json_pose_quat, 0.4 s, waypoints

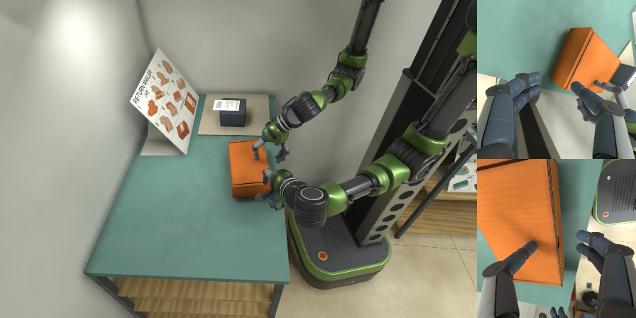R 457 0 937, 17 -1 -99, -98 9 -17, 61, tips 0 -39 145, 12 39 147, -12 39 147. L 497 169 965, 11 -51 -85, 23 -82 52, 44, tips 0 31 146, 12 -30 146, -12 -30 147. Base. Camera 673 651 1646, -11 -68 -73, -98 18 -2
{"right": {"position": [0.457, 0.000, 0.937], "rotation": [0.058, -0.671, 0.737, -0.059], "gripper": 0.061, "thumb": [0.000, -0.039, 0.145], "index": [0.012, 0.039, 0.147], "middle": [-0.012, 0.039, 0.147]}, "left": {"position": [0.497, 0.169, 0.965], "rotation": [0.269, 0.955, 0.126, 0.020], "gripper": 0.044, "thumb": [0.000, 0.031, 0.146], "index": [0.012, -0.030, 0.146], "middle": [-0.012, -0.030, 0.147]}, "base": [0.000, 0.000, 0.000]}

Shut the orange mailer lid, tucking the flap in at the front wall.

{"right": {"position": [0.454, 0.000, 0.930], "rotation": [0.058, -0.673, 0.734, -0.063]}, "left": {"position": [0.500, 0.188, 0.976], "rotation": [0.269, 0.955, 0.126, 0.019], "gripper": 0.045, "index": [0.012, -0.031, 0.146], "middle": [-0.012, -0.031, 0.147]}}
